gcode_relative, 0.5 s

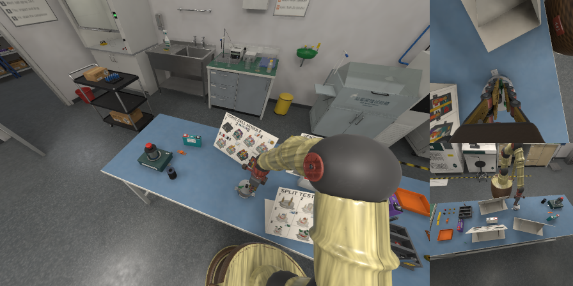R 452 76 108, 0 0 -100, -92 40 0, 12. Base. Camera 53 210 922, 65 15 -75, 22 -97 0

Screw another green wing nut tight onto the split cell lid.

G91 G1 X-0.2 Y0.2 Z11.5 A-0.1 B0.1 C10.8 S19.0
